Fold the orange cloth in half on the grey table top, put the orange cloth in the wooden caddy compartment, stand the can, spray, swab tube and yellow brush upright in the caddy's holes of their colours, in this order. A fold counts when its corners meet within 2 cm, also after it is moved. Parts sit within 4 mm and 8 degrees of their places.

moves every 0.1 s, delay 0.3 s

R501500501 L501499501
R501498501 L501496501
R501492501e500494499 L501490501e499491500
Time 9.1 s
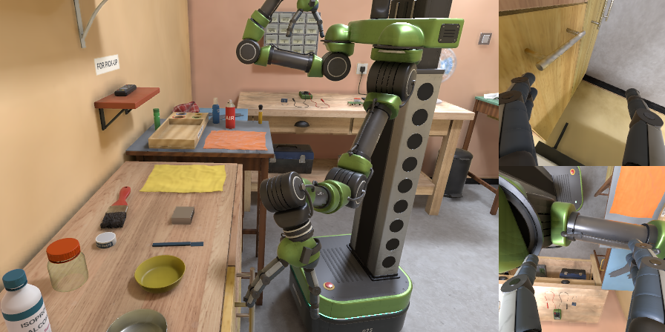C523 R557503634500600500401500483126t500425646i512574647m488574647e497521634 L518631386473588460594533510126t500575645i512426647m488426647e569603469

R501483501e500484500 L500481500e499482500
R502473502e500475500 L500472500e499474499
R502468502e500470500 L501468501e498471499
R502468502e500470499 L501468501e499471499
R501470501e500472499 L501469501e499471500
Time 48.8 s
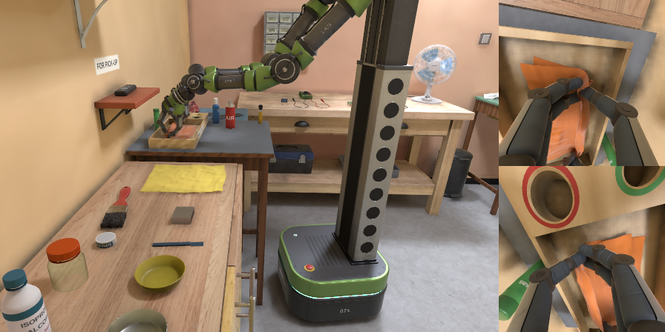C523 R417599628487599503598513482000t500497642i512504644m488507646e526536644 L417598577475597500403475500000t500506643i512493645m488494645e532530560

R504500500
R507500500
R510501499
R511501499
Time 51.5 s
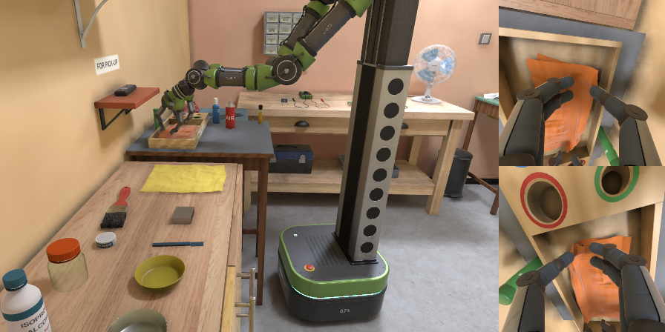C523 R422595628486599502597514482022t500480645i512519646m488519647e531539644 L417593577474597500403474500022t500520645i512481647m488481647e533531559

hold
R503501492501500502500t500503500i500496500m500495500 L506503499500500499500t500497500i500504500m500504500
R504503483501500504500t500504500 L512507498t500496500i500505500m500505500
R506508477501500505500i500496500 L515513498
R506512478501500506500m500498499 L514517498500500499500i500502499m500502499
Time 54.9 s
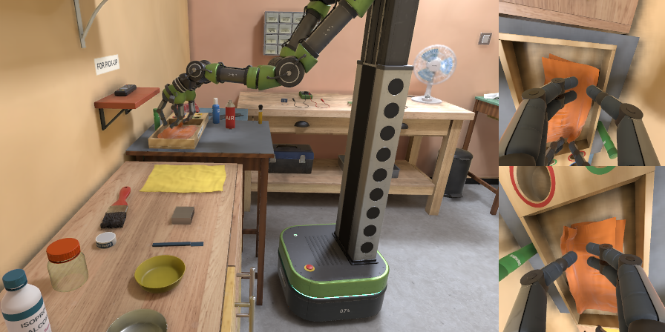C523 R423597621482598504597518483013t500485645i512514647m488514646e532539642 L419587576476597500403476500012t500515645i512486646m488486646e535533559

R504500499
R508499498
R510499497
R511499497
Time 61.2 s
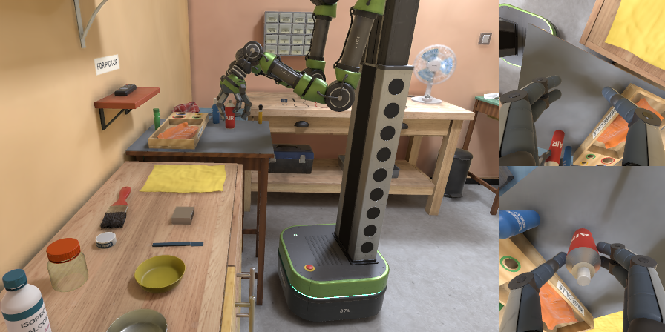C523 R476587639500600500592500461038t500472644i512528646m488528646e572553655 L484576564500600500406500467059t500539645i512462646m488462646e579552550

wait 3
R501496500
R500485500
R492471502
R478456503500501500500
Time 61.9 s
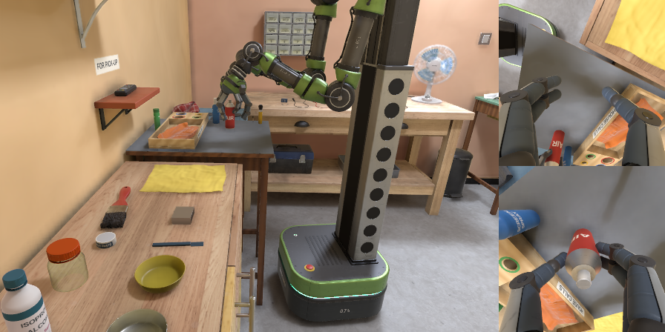C523 R476587639500600500592500461037t500473644i512527646m488527646e573553655 L484576564500600500406500467059t500539645i512462646m488462646e579552550

R460456506500502500500
R442465508500503500500t500511497i500490498
R430480510500503500500
R423490510500503500500m500490498
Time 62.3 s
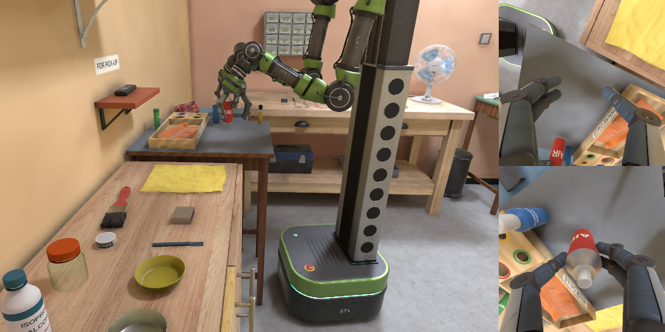C523 R470576640500600500592500460037t500473644i512527646m488527646e564552653 L484576564500600500406500467059t500539645i512462646m488462646e579552550

R422496511500503500500
R421498511500503501500
R423499511500503501500
R426501510500503501500
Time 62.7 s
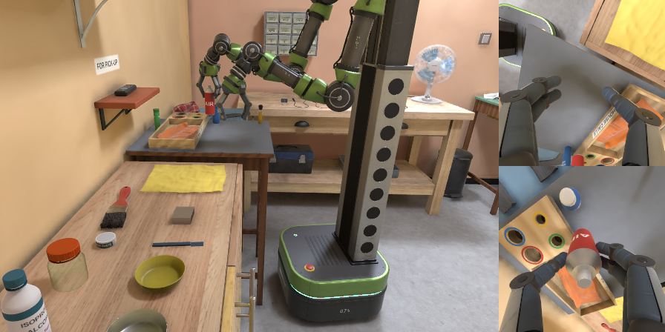C523 R445571643501600500590499457037t500473644i512527646m488527646e541545650 L484576564500600500406500467059t500539645i512462646m488462646e579552550

R437504509
R454509506500502501500
R473510504t500510498i500491498
R488507501
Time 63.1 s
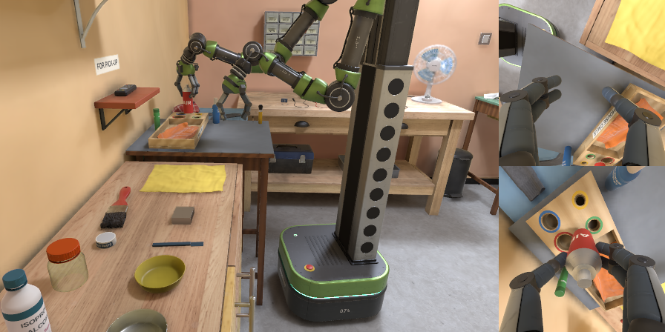C523 R420571647501600500589499454037t500473644i512527646m488527646e520532649 L484576564500600500406500467059t500539645i512462646m488462646e579552550

hold
hold
R501499500i500492498m500492498
R501499500500500501500t500509498
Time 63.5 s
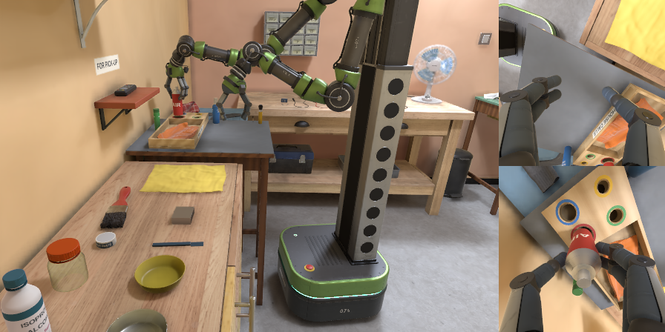C523 R413574648501600500588499453037t500473645i512527646m488527646e514527649 L484576564500600500406500467059t500539645i512462646m488462646e579552550

hold
hold
R502504499i500493499
R503509498
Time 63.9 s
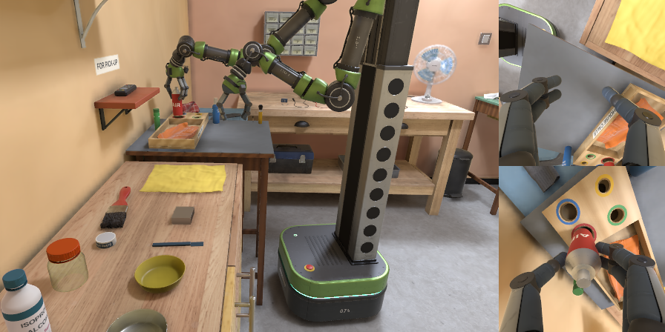C523 R413574648500600500588500453037t500473645i512527646m488527646e514527649 L484576564500600500406500467059t500539645i512462646m488462646e579552550

R503515498m500493498
R503518498
R502520499
R501520499
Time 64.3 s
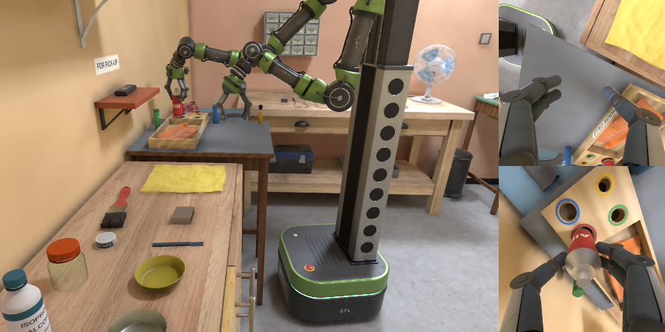C523 R413577648500600500588500453037t500473645i512527646m488527646e515528649 L484576564500600500406500467059t500539645i512462646m488462646e579552550

R501514500
hold
hold
hold
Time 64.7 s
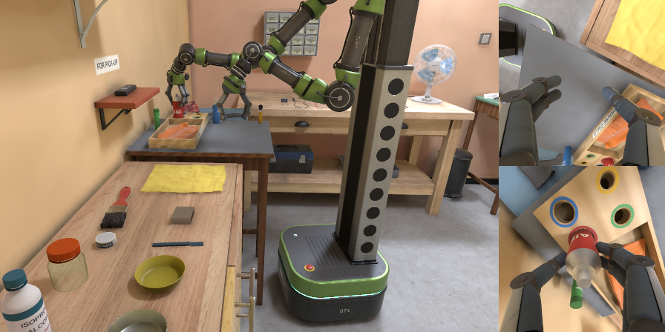C523 R413584647500600500588500453037t500473645i512527646m488527646e515528649 L484576564500600500406500467059t500539645i512462646m488462646e579552550

hold
Rt500506499i500495499m500494499
R501500499t500502500i500498500m500498500
Rt500499500i500501500m500501500
Rt500498500i500502500m500502500
Rt500497500i500503500m500503500
R501497500t500496500i500504500m500504500
R502488500t500491500i500509500m500508500
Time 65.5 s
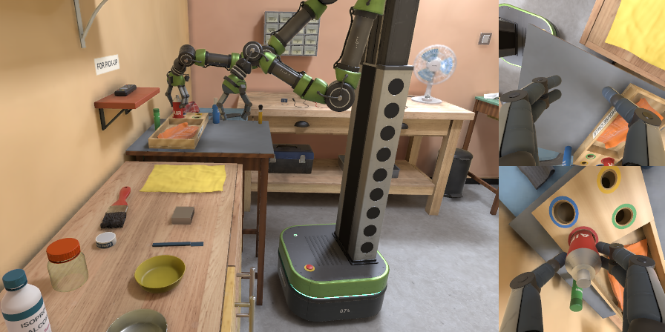C523 R413584647500600500588500453040t500472645i512529647m488528646e515528649 L484576564500600500406500467059t500539645i512462646m488462646e579552550

R502475500
R502458500i500505500m500506500
R506445501t500497500i500502500
R521446507500502500500
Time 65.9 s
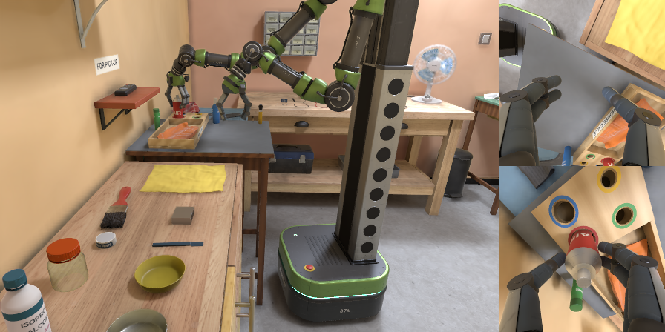C523 R413582647500600500588500453051t500466645i512534647m488534646e515528649 L484576564500600500406500467059t500539645i512462646m488462646e579552550

R541456514500504499500
R559474520500505499500
R570487523500506499500
R574496525500506499500
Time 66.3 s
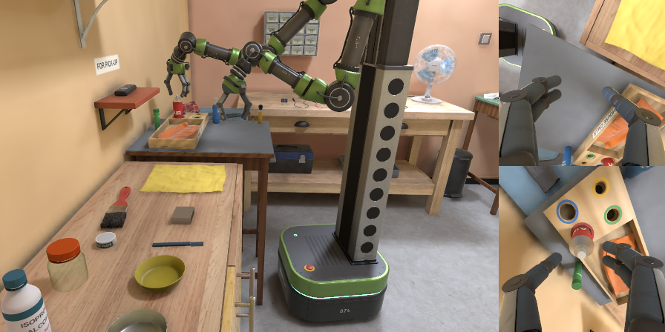C523 R416566648499600500588500452059t500461645i512538647m488538646e518530650 L484576564500600500406500467059t500539645i512462646m488462646e579552550

R574501525501506499500
R568511523501506499500
R558521519501505499500
R539528513500504499500
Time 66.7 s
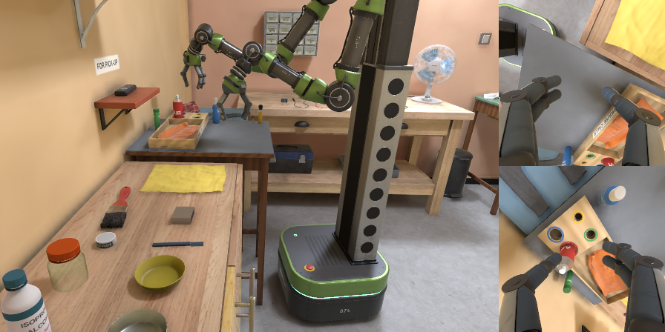C523 R438561656499600499585500447059t500461645i512538647m488538646e535542653 L484576564500600500406500467059t500539645i512462646m488462646e579552550

R521527507
R508519502
hold
hold
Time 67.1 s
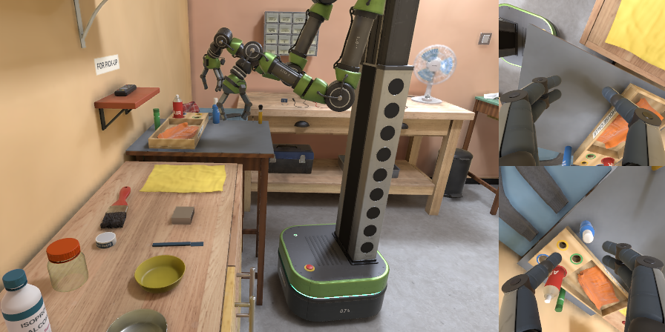C523 R456568662500600500582500442059t500461645i512538647m488538646e549548655 L484576564500600500406500467059t500539645i512462646m488462646e579552550

hold
hold
hold
R501511500t500504500i500496500m500496500
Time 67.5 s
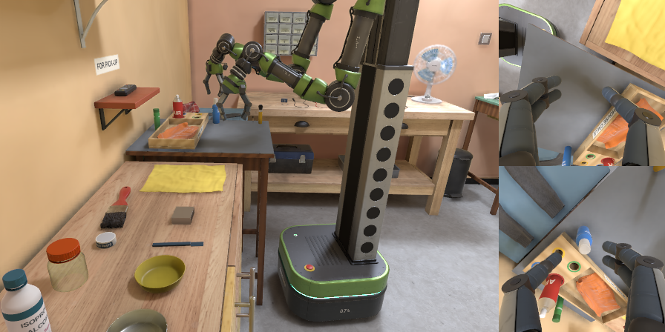C523 R457571662500600500581500442059t500461645i512538647m488538646e551549655 L484576564500600500406500467059t500539645i512462646m488462646e579552550

R501523499t500512500i500488500m500488500
R502540499i500488500
R502548499t500512500i500488500m500488500
R502546500t500502500i500498500m500499500
R501536500t500506499i500495499m500495499
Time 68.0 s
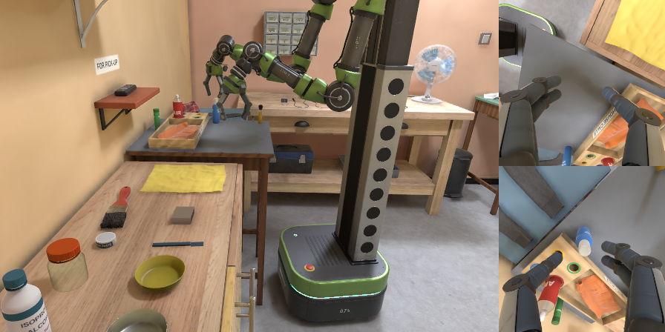C523 R457576662500600500581500442047t500468645i512532647m488532647e553549655 L484576564500600500406500467059t500539645i512462646m488462646e579552550

R501521500t500501500i500499500m500499500
Rt500506499i500494499m500495499
Rt500501500i500497500m500498500
Rt500502500
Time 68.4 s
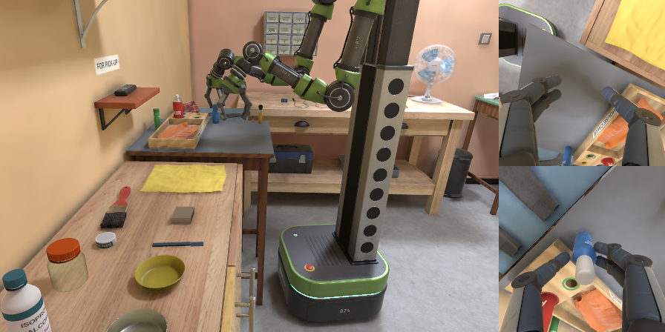C523 R457590662501600500581499442032t500475645i512525646m488525646e556550656 L484576564500600500406500467059t500539645i512462646m488462646e579552550

Rt500507498i500494499m500494499
Rt500513495i500490497m500490497
Rt500514495
Rt500514496i500489497m500489497
Rt500513496
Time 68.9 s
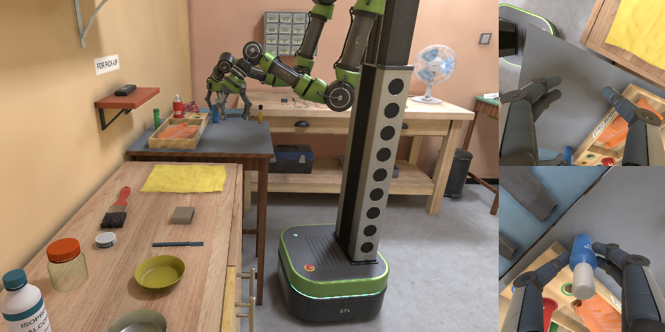C523 R457591662500600500581500442028t500477645i512522646m488523646e556550656 L484576564500600500406500467059t500539645i512462646m488462646e579552550

R501498500
R501488500
R500475500
R496456500
R488444500500499500500t500511496
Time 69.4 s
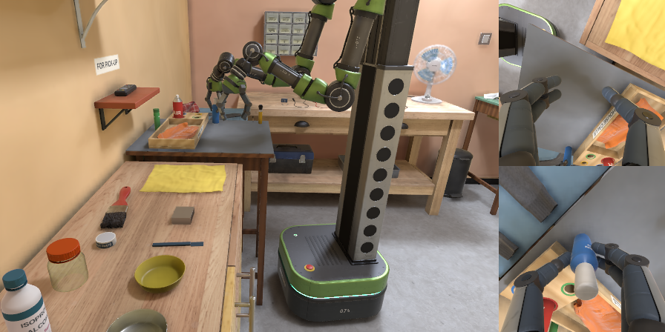C523 R457591662500600500581500442026t500479644i512522646m488522646e556550656 L484576564500600500406500467059t500539645i512462646m488462646e579552550

R467451501500498500500
R444467502500496500500
R427484503500496500500
R421494504500495500500
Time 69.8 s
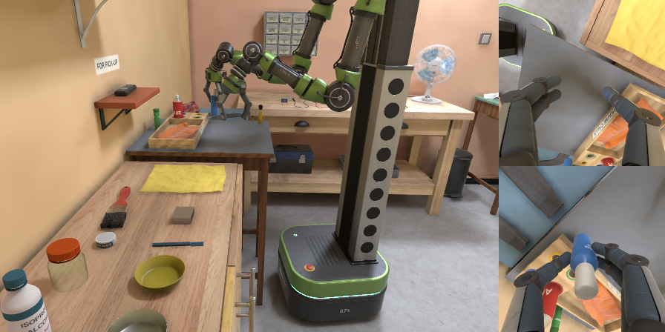C523 R453576662500600500582500443026t500479644i512521646m488522646e549548655 L484576564500600500406500467059t500539645i512462646m488462646e579552550

R422501504500496500500
R430506503500496501500
R449513501500497501500
R470518500
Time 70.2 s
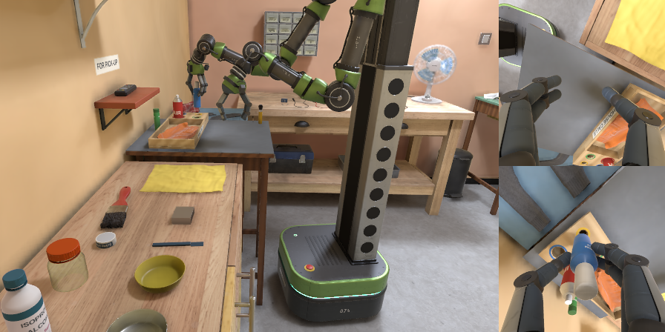C523 R428573663501600500585499447026t500479644i512521646m488522646e526537656 L484576564500600500406500467059t500539645i512462646m488462646e579552550

R487516500
hold
R500502500
hold
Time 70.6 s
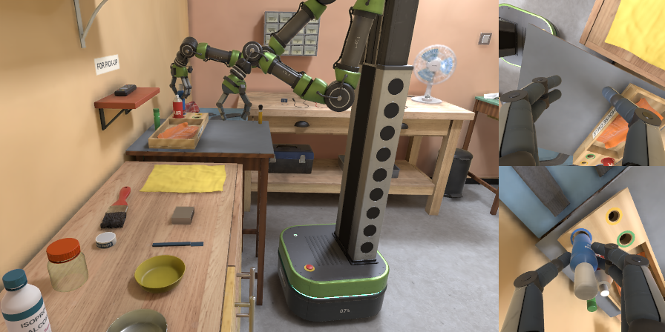C523 R414578664501600500586499449026t500479644i512521646m488522646e515528656 L484576564500600500406500467059t500539645i512462646m488462646e579552550

R502500499500500501500
R501499499
R502502499
R503506499
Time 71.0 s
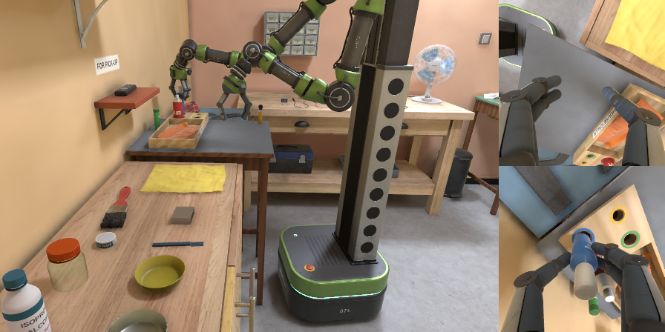C523 R414578664500600500586500449026t500479644i512521646m488522646e515528656 L484576564500600500406500467059t500539645i512462646m488462646e579552550

R504512499
R503517499
R502520499
R502521499
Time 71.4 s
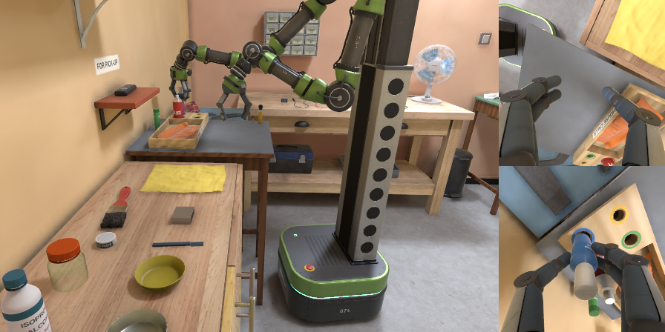C523 R414580664500600500586500449026t500479644i512521646m488522646e516529656 L484576564500600500406500467059t500539645i512462646m488462646e579552550

R501517499
R502510500
R501503500
hold
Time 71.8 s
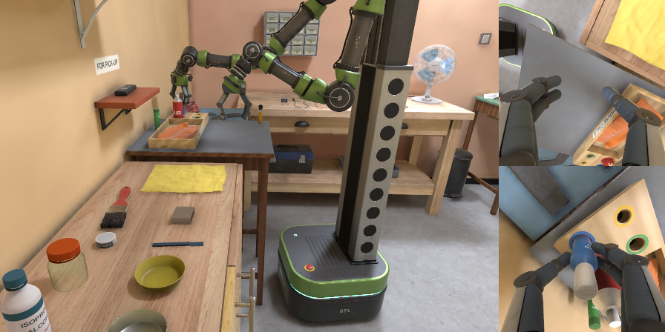C523 R414587663500600500586500449026t500479644i512521646m488522646e516529656 L484576564500600500406500467059t500539645i512462646m488462646e579552550

hold
R501501500
R501502500
hold
hold
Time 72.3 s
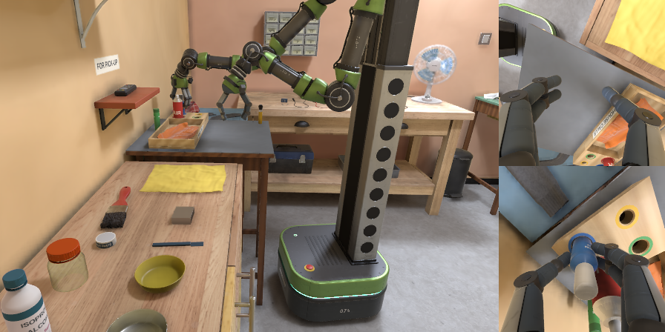C523 R414589663500600500586500449026t500479644i512521646m488522646e516529656 L484576564500600500406500467059t500539645i512462646m488462646e579552550

Rt500509498i500492498m500492498
R502501499t500503499i500497499m500497499
R502500499t500499500i500501500m500501500
Rt500498500i500502500m500502500
Rt500497500i500504500m500504500
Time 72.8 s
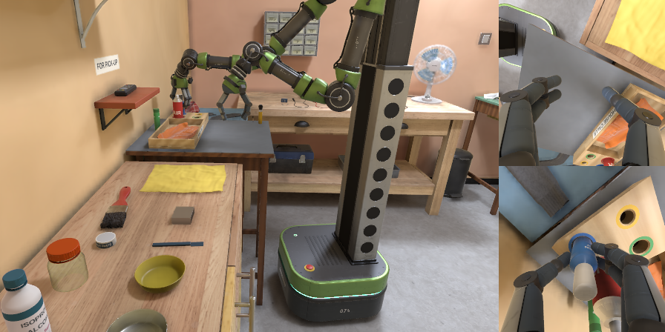C523 R414589664500600500586500449026t500478644i512521646m488522646e516529656 L484576564500600500406500467059t500539645i512462646m488462646e579552550

R502498500t500496500i500505500m500505500
R501488500t500490500i500510500m500508500
R501475500m500507500
R501456500t500494501
